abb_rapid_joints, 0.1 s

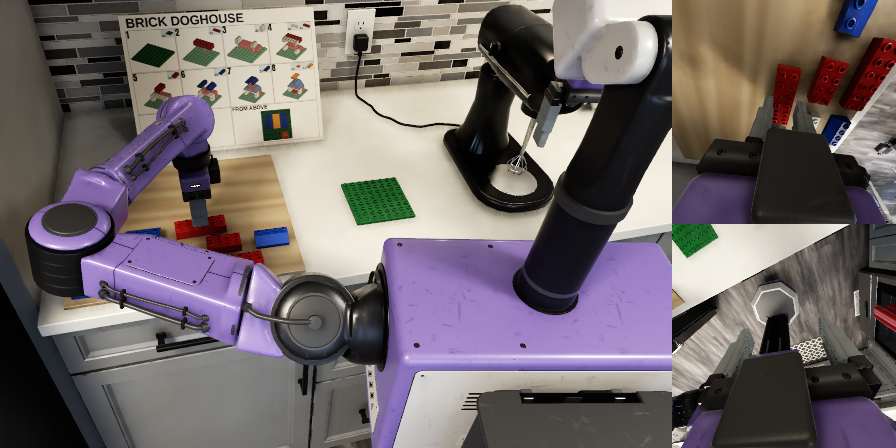R joints 170 35 48 110 5 -110 86, 361 -149 326, 0 0 -100, 0 -100 0, 94. L joints 133 79 42 101 -53 -100 -26, 464 451 55, 0 0 -100, -97 -25 0, 30. Torso joints 764. Base. Camera -325 270 795, 72 -7 -69, -4 -100 7
T_ROB_R: MoveAbsJ [169.6,35.4,48.0,110.0,4.6,-110.2,85.8], vmax, fine, tool0;
T_ROB_R: g_MoveTo 94.0;
T_ROB_L: MoveAbsJ [133.3,79.2,41.7,101.0,-52.7,-100.2,-26.4], vmax, fine, tool0;
T_ROB_L: g_MoveTo 30.5;
Set_torso [763.8];
Set_base [0.0,0.0,0.0];

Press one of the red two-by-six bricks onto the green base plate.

T_ROB_L: MoveAbsJ [133.3,79.3,41.7,101.1,-53.0,-100.1,-26.6], vmax, fine, tool0;
